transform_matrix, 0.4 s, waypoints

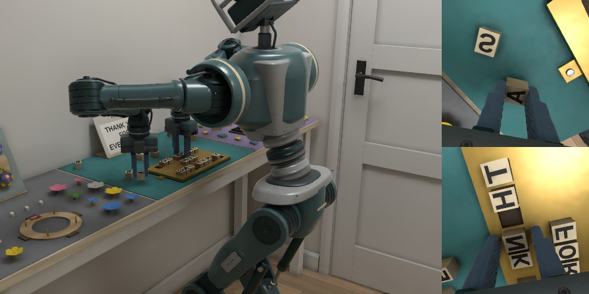R 367 -31 29, 0 -1 -100, -100 0 0, 36. L 340 204 36, 0 0 -100, -74 -67 0, 23. Base. Camera -713 1284 609, 54 -78 -31, -82 -57 0
right matrix: 0.001 -1.000 0.002 0.367 -1.000 -0.001 -0.005 -0.031 0.005 -0.002 -1.000 0.029; gripper: 0.036
left matrix: 0.672 -0.741 0.001 0.340 -0.741 -0.672 0.004 0.204 -0.002 -0.003 -1.000 0.036; gripper: 0.023
base: 0.000 0.000 0.000

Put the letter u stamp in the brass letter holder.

right matrix: 0.138 -0.990 0.000 0.389 -0.990 -0.138 0.002 -0.051 -0.002 0.000 -1.000 0.060
left matrix: 0.605 -0.796 0.003 0.343 -0.796 -0.605 0.002 0.174 0.000 -0.003 -1.000 0.071; gripper: 0.013
